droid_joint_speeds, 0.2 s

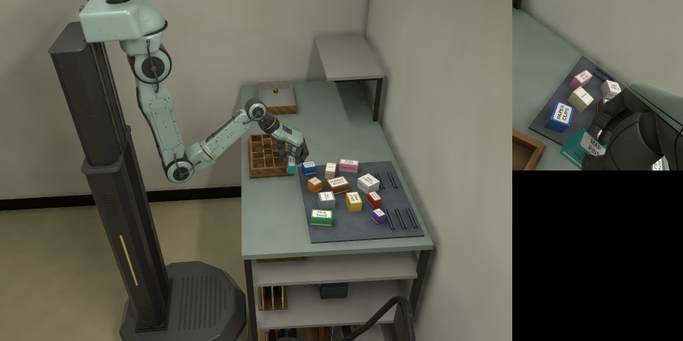R joints -18 -2 125 -16 -88 21, 519 105 127, 1 -1 -100, 99 -13 1, 26, tips 20 33 149, 31 79 150, 8 79 150, -14 52 67. Torso joints 716. Base. Camera 359 -1313 1178, 1 79 -61, 100 -5 -5

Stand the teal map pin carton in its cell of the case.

[-0.71, -0.20, 0.20, -0.26, -0.11, 0.38, 0.90, 0.000, 0.000, 0.000, 0.000, 0.000, 0.000, 0.000, 0.000, 0.000, 0.000, 0.000, 0.000, 0.000, 0.000, 0.000, 0.00]
